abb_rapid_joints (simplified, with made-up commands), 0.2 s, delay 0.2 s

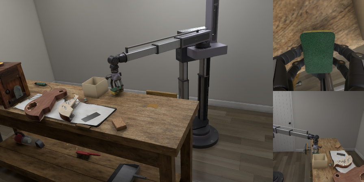R joints 74 244 285 0 -90 87, 336 -968 43, 0 0 -100, -95 -33 0, 53, tips 18 -35 147, 18 34 147, -18 34 147, -18 -34 147. Torso joints 909. Camera 2010 -1247 785, -88 23 -42, 29 95 -10
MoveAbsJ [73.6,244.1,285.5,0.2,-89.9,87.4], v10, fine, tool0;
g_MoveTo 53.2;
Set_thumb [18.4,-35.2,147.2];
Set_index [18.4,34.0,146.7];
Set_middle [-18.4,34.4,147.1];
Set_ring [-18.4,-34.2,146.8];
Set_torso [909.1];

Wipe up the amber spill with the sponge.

MoveAbsJ [68.0,239.9,280.1,0.1,-89.9,83.9], v300, fine, tool0;
g_MoveTo 38.0;
Set_thumb [18.4,-31.7,146.6];
Set_index [18.4,28.9,146.5];
Set_middle [-18.4,30.4,146.7];
Set_ring [-18.4,-29.8,146.7];
